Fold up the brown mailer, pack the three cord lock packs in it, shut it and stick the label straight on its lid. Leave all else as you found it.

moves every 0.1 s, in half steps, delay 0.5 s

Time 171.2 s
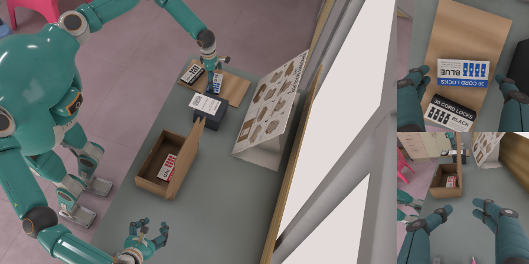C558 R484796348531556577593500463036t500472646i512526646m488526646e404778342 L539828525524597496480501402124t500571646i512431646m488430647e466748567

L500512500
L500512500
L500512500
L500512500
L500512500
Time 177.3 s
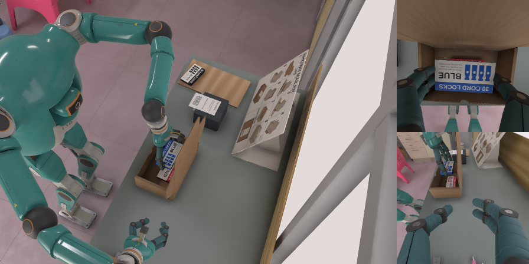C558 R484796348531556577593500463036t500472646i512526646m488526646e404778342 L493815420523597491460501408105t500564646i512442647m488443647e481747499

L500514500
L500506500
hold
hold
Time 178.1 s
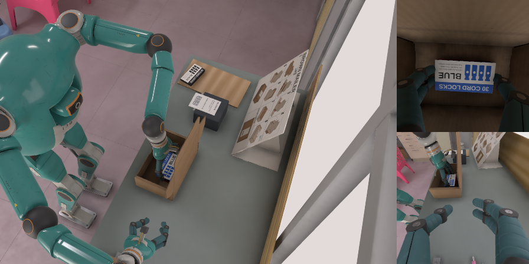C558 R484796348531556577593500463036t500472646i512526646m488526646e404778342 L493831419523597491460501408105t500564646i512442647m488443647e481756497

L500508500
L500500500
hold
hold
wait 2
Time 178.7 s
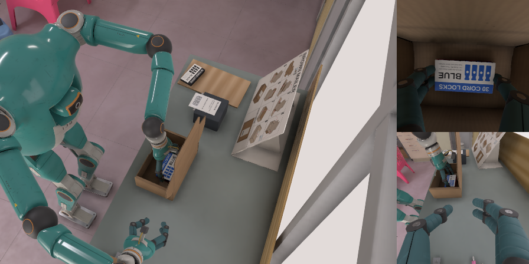C558 R484796348531556577593500463036t500472646i512526646m488526646e404778342 L493832419523597491460501408105t500564646i512442647m488442647e481757496

hold
Lt500492501i500506501m500507501
Lt500498500i500502500m500502500
Lt500501500i500499500m500499500
Lt500502500i500498500m500498500
Lt500503500i500497500m500497500
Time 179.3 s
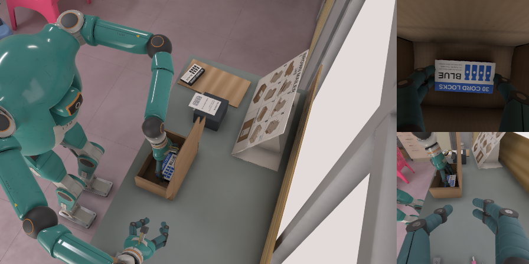C558 R484796348531556577593500463036t500472646i512526646m488526646e404778342 L493832419523597491460501408107t500565645i512442647m488442646e481756496

Lt500503500i500495500m500495500
Lt500505500i500492500m500491500
Lt500502500i500493500m500493500
hold
Lt500498500
L500496500
L501486503
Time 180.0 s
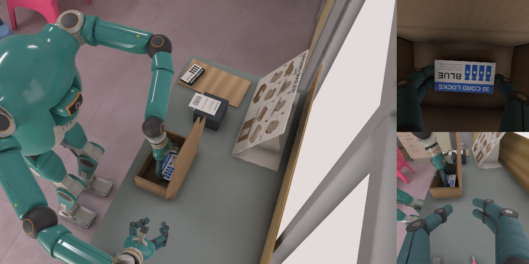C558 R484796348531556577593500463036t500472646i512526646m488526646e404778342 L493832419523597491460501408115t500569645i512437647m488437647e481756497

L501466503
L501426503
L503396511
L513404537
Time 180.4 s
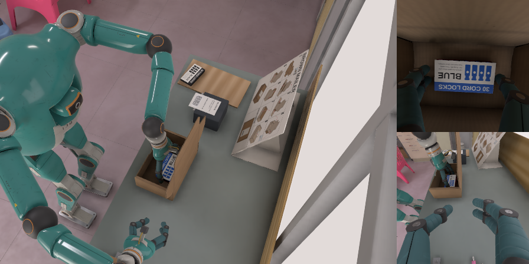C558 R484796348531556577593500463036t500472646i512526646m488526646e404778342 L493831419523597491460501408121t500570645i512431647m488432646e481756497

L523434568502502501500
L539464598502504501500
L547484619500504500500
L550496627499504502500
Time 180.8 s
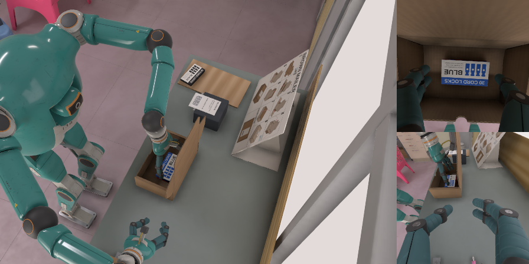C558 R484796348531556577593500463036t500472646i512526646m488526646e404778342 L494817420523597490460501408121t500569645i512431647m488432646e481748500

L550496627500504500500e485492620
L550496627502504501500e475490612
L550494627502506501500e467492606
L547496628500506500500
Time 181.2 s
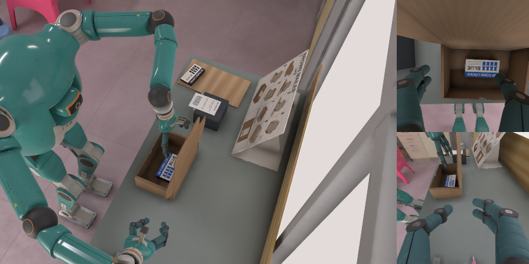C558 R484796348531556577593500463036t500472646i512526646m488526646e404778342 L501807440523597490458501409121t500569645i512432647m488432646e482743520

L537500629500504500500
L519502633502506501500
L502504634502508501500
L494506635500508500500
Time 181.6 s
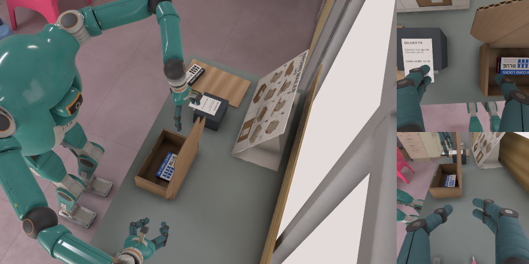C558 R484796348531556577593499463036t500472646i512526646m488526646e404778342 L512806468523597489454501411121t500569645i512432647m488432646e477741545

L492508636500508500500
L492508636500510500500
L494514628500508500500
L495530601500506500500
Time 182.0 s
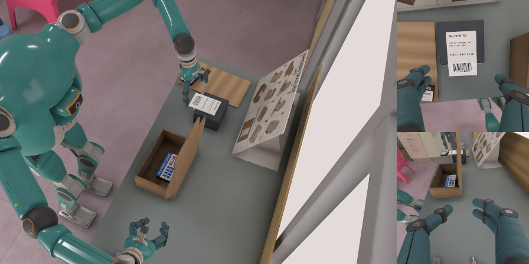C558 R484796348531556577593500463036t500472646i512526646m488526646e404778342 L516806497522597489450501413121t500569645i512431647m488432646e465741567

L497552570502504501500
L500572537
L501580514
L500566504500500500500
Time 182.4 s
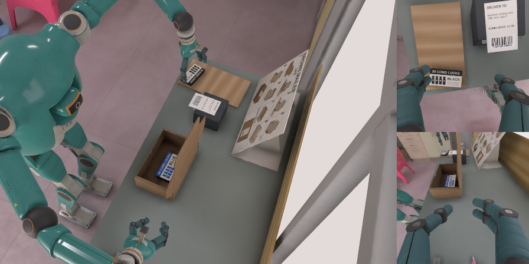C558 R484796348531556577593500463036t500472646i512526646m488526646e404778342 L514809526522597487445501417121t500569645i512431647m488432646e447738583

L502542501
L500520500
hold
L500500500
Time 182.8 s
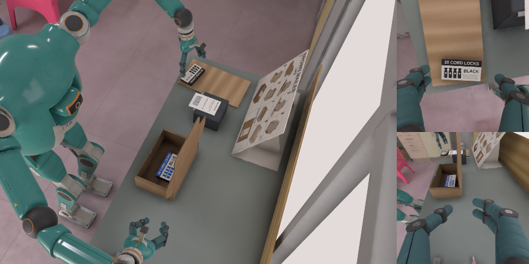C558 R484796348531556577593500463036t500472646i512526646m488526646e404778342 L514823536521597487443501418121t500569645i512431647m488432646e445740584

hold
hold
L500504500
L502510501
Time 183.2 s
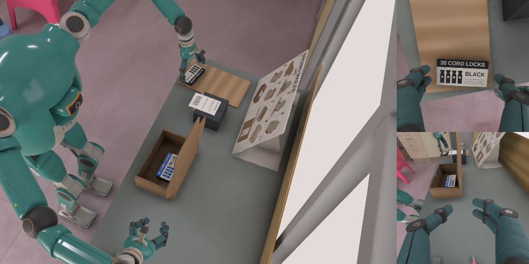C558 R484796348531556577593500463036t500472646i512526646m488526646e404778342 L514828536521597487443501418121t500569645i512431647m488432646e447742584

L502512501
L502512501
L500510500
L500510500
L500512500
L500512500
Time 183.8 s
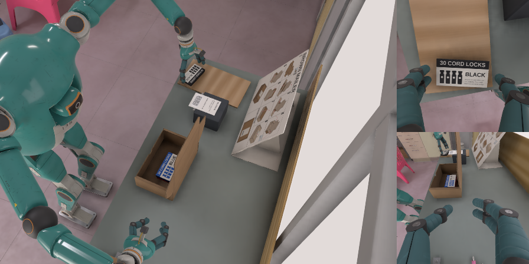C558 R484796348531556577593500463036t500472646i512526646m488526646e404778342 L514830536521597487443501418121t500569645i512431647m488432646e448742584

L500510500e506498494
L500510500
L501510498
L499500502
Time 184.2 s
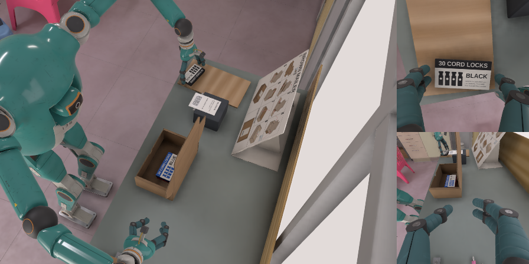C558 R484796348531556577593500463036t500472646i512526646m488526646e404778342 L514832536521597487443501418121t500569645i512431647m488432646e448743583

L499498502
hold
hold
hold
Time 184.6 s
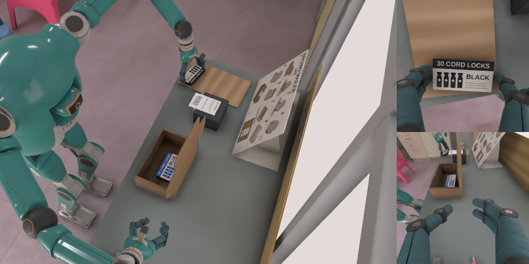C558 R484796348531556577593500463036t500472646i512526646m488526646e404778342 L515834536521597487443501418122t500569645i512431647m488431646e449743583

hold
Lt500495500i500505500m500506500
hold
Lt500495500i500505500m500506500
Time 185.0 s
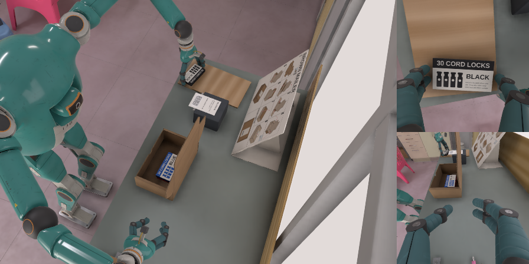C558 R484796348531556577593500463036t500472646i512526646m488526646e404778342 L514834537521597487443501418121t500569645i512431647m488431646e449743583

Lt500497500i500504500m500506500
Li500504500m500506500
Lt500502500i500499500m500507501
Lt500501501i500501500m500502501
Lt500495501i500503500m500504501
Lt500491502i500507501m500508502
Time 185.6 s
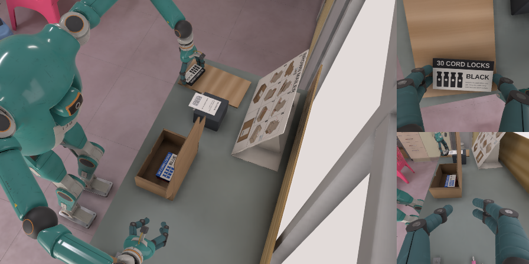C558 R484796348531556577593500463036t500472646i512526646m488526646e404778342 L515834537521597487443501418110t500564645i512437647m488437646e449743583

Lt500488502i500509502m500511502
hold
Lt500490501i500509501m500512501
hold
hold
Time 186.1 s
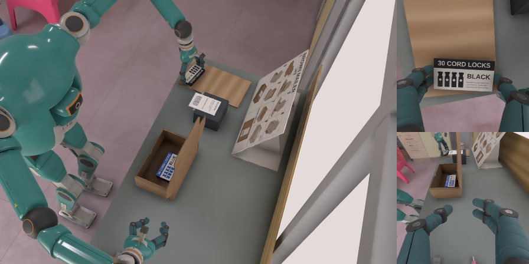C558 R484796348531556577593500463036t500472646i512526646m488526646e404778342 L514834537521597487443501418108t500564646i512439647m488439646e449743583

Lm500510501
L499498497
L499488497
L500468500
R500500500 L501438503
L500412500
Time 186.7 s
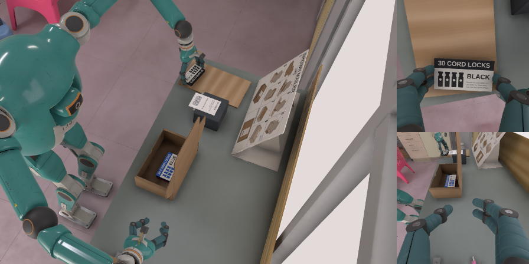C558 R484796348531556577593500463036t500472646i512526646m488526646e404778342 L515834537521597487443502418105t500563646i512441647m488441646e449743583

L499398493
L500410472500498500500
L503442435500496500500
L505470402499494502500
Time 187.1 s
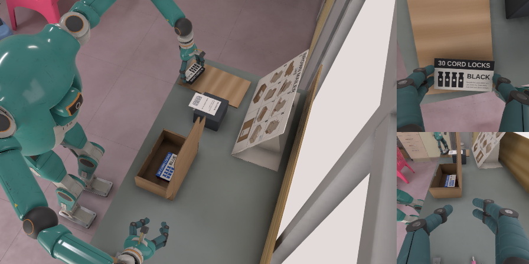C558 R484796348531556577593500463036t500472646i512526646m488526646e404778342 L514827537521597487443501418105t500563646i512441647m488441646e446741584

L506484384501492503500
L508490378502492501500
L509492376501492498500e576508431
L508492378498492499500e570502422
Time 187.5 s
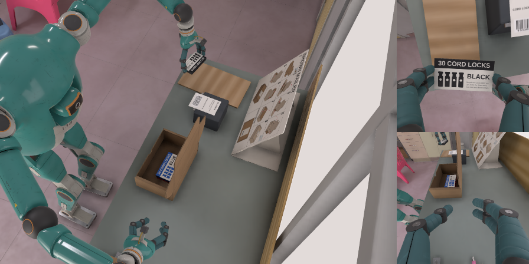C558 R484796348531556577593499463036t500472646i512526646m488526646e404778342 L514808530522597487445501417105t500563646i512441647m488441646e445738584

L504492380498494499500
L497496381500494500500
L480498382500494500500
L467500384
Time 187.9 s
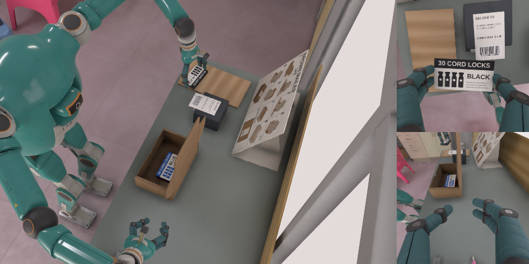C558 R484796348531556577593500463036t500472646i512526646m488526646e404778342 L516806504522597489450501414105t500563646i512441647m488441646e461741571

L459502387498496499500e535498410
L456504387e529496404
L456504387500496500500
L456502387500496500500
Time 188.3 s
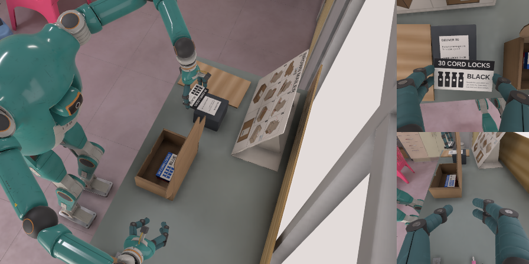C558 R484796348531556577593500463036t500472646i512526646m488526646e404778342 L515805478522597490454501411105t500563646i512441647m488441646e474742553

L454504386500496500500
L456504387498496499500
L457508393498496499500
L465522411
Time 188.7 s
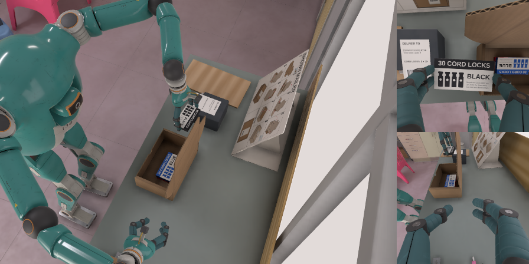C558 R484796348531556577593499463036t500472646i512526646m488526646e404778342 L506805453522597490456501410105t500563646i512441647m488441646e481742532

L480548442e493520439
L491568472
L495572488
L497564494
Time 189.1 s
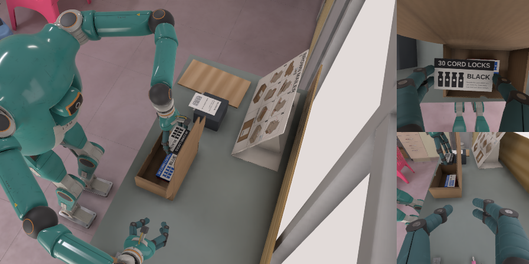C558 R484796348531556577593500463036t500472646i512526646m488526646e404778342 L496806429523597491459501409105t500563646i512441647m488441646e482744508

L499548497
L500530500
L500518500500498500500
L500510500
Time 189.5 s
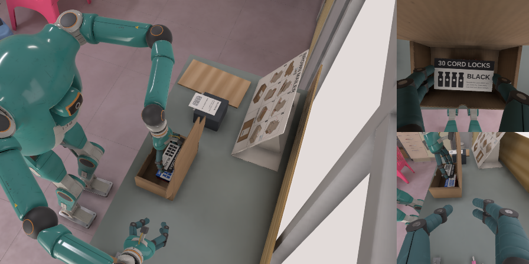C558 R484796348531556577593500463036t500472646i512526646m488526646e404778342 L493819420523597491460501409105t500563646i512441647m488441646e481750499

hold
hold
hold
L500500500
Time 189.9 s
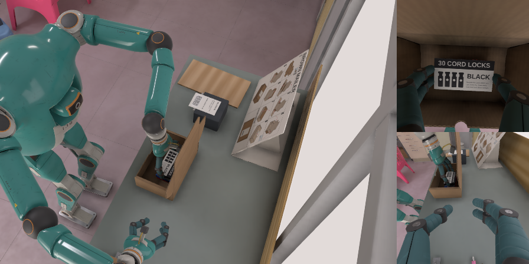C558 R484796348531556577593500463036t500472646i512526646m488526646e404778342 L493827420523597491460501408105t500563646i512441647m488441646e481755498

L500504500
L500508500
L500510500
L500500500
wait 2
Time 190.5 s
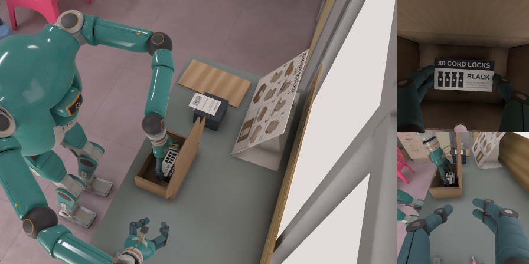C558 R484796348531556577593500463036t500472646i512526646m488526646e404778342 L493827420523597491460501408105t500563646i512441647m488441646e481755498

hold
hold
hold
Li500506501m500508501
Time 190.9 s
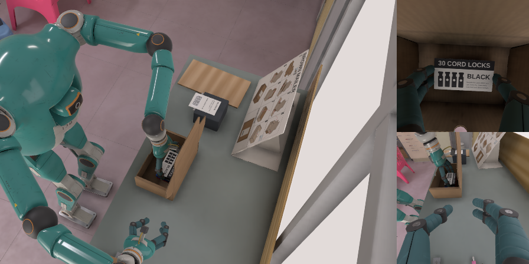C558 R484796348531556577593500463036t500472646i512526646m488526646e404778342 L493828420523597491460501408105t500563646i512441647m488441646e481755497

Lt500496501i500503501m500504501
Lt500501500i500499500m500499500
Lt500502500i500498500m500498500
Lt500503500i500497500m500497500
Lt500503500i500496500m500496500
Lt500503500i500496500m500495500
Lt500501500i500497500
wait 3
L500490500
L500478500
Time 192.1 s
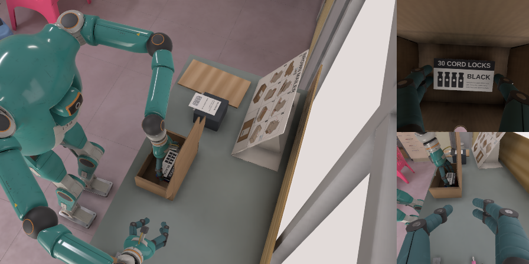C558 R484796348531556577593500463036t500472646i512526646m488526646e404778342 L493828420523597491460501408117t500568645i512434647m488434646e481755497

L501450503
L500420504
L500416504
L501434503
L501462503
hold
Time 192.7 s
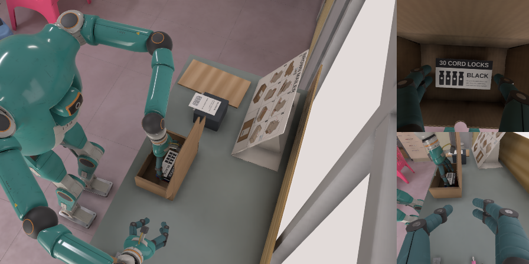C558 R484796348531556577593500463036t500472646i512526646m488526646e404778342 L493823420523597491460501408117t500568645i512434647m488434646e481752498

L500498500
hold
Rt500502500i500499500m500499500 Lt500497500i500501500m500503500
Rt500504499i500497499m500497499 L499494506492494509500t500488500i500510500m500511500
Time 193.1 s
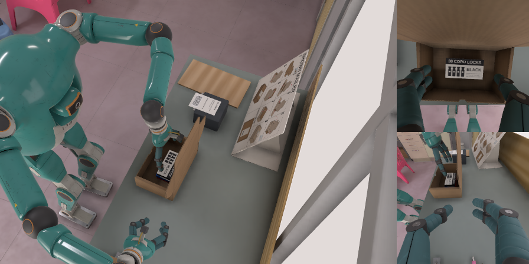C558 R484796348531556577593500463036t500472646i512526646m488526646e404778342 L493808421523597490460500408117t500568645i512434647m488434646e481745500

Rt500501500i500499500m500499500 L496486516482484524500t500487500i500511500m500513500
Rt500505498i500496499m500496499 L492476530468470544500i500511500m500513500
Rt500500501i500500501m500501501 L491470541456458560500t500495500i500511500m500513500
Rt500504500i500497500m500498500 L495468545452450567500t500496500i500511500m500513500
Rt500499501i500500501m500501501 L499470546454448568500t500495500i500511500m500513500
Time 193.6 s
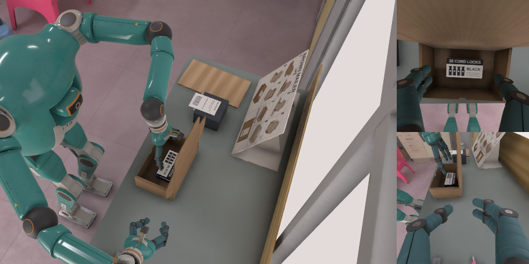C558 R484796348531556577593500463034t500474645i512525646m488525646e404778342 L493808421521597489462498408110t500564646i512437647m488437646e481745502

Rm500499500 L503472543454446568500t500493500i500511500m500512500
L506474542457444568500t500492500i500512500m500512500e474546614
L508478542459442569500t500491500i500512500m500512500e465542606
L508480542460442570500t500491500i500512500m500512500
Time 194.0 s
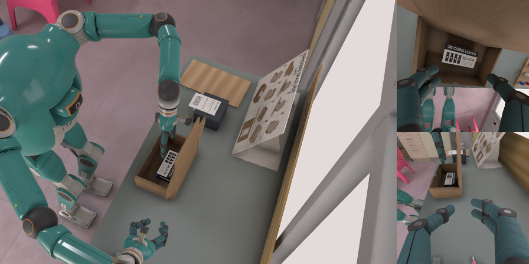C558 R484796348531556577593500463030t500476645i512523646m488524646e404778342 L491802428489592462497461408084t500554646i512451647m488454646e483752524

L511482541462444571500t500490500i500512500m500505500
L514486540464444571500t500488500i500506500m500505500
L517484539466444572500t500488500i500506500
L517484539469444574500t500491500i500501500m500501500
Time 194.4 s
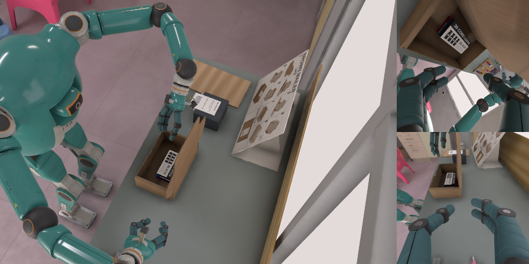C558 R484796348531556577593500463030t500476645i512523647m488523647e404778342 L491795437473562427556448435062t500545646i512464647m488468646e478762548

L519486539471446575500t500492498i500510498m500508499
L525486537474446577500t500496500i500501500m500501500
L529486537478446579500t500492498i500506498m500506499
L534486538482448580500t500499501i500497501m500498501
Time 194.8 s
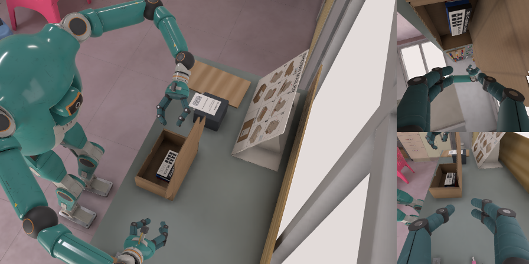C558 R484796348531556577593500463030t500476645i512523647m488523646e404778342 L494790445486527405596478480040t500532646i512475647m488476646e467771566

R500502504 L537490537487450583500
R502502513500502500500 L540492534492452583500i500497501
R503502515 L538496526497460574500m500498500
R503504518500502500500 L533498519501468563500
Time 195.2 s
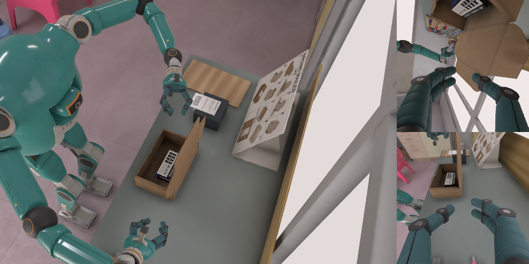C558 R484796348531556577593500463030t500476645i512523647m488523646e404778342 L500787453517509402592535519028t500524645i512479646m488479646e457774577

R503504518500502500500 L532500516502474557500e510430487
R503504518500502500500 L529502514504478553500e511438481
R503504518 L525506509505480549500
R503500518500502500500 L522502506504482546500
